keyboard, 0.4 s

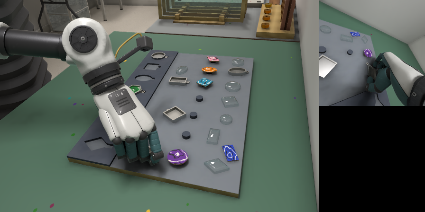R -62 369 359, 0 100 0, 59 0 -81, 22, tips 17 21 107, 17 72 108, 6 43 74, -9 40 66, -22 39 59. Base. Camera 380, -5 59 81, 100 8 0

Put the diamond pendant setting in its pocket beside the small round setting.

> f3 x6 thumb -1 -3 -1 index 0 -1 -1
